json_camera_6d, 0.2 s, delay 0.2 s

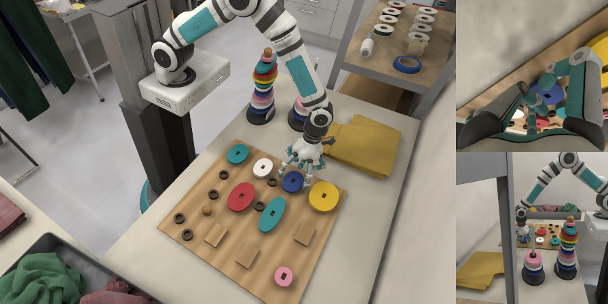R 267 67 1010, -9 74 66, -55 52 -66, 109, tips 0 28 100, 26 -8 108, 47 65 147, -47 65 147, -26 -8 108. Base. Camera 842, 0 -65 -76
{"arm": {"position": [0.267, 0.067, 1.010], "rotation": [0.834, 0.418, -0.360, -0.546, 0.522, -0.655], "gripper": 0.109, "thumb": [0.000, 0.028, 0.100], "index": [0.026, -0.008, 0.108], "middle": [0.047, 0.065, 0.147], "ring": [-0.047, 0.065, 0.147], "little": [-0.026, -0.008, 0.108]}, "base": [0.000, 0.000, 0.000]}

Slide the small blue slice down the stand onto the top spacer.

{"arm": {"position": [0.268, 0.074, 1.019], "rotation": [0.834, 0.416, -0.362, -0.546, 0.523, -0.655], "gripper": 0.109, "thumb": [0.000, 0.028, 0.100], "index": [0.025, -0.008, 0.109], "middle": [0.047, 0.065, 0.147], "ring": [-0.047, 0.064, 0.147], "little": [-0.025, -0.008, 0.109]}, "base": [0.000, 0.000, 0.000]}
